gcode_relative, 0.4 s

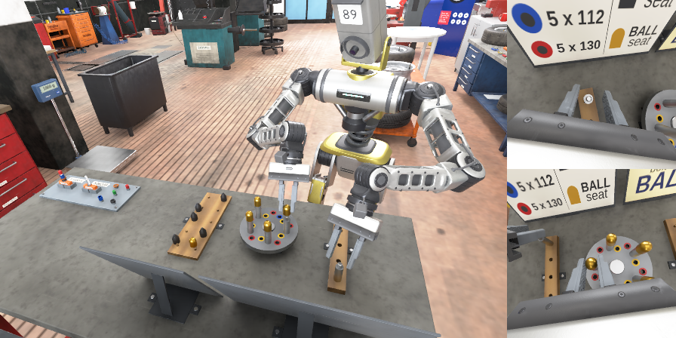R 579 -13 145, 55 22 -80, 37 -93 0, 21. L 636 163 106, 59 -6 -81, -10 -99 0, 42. Base. Camera 1109 260 680, -67 -48 -56, -55 83 -5

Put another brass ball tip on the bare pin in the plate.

T1 G91 G1 X-0.1 Y-0.5 Z-4.9 A0.0 B0.0 C0.0 S0.0
T2 G91 G1 X-0.9 Y0.3 Z-12.8
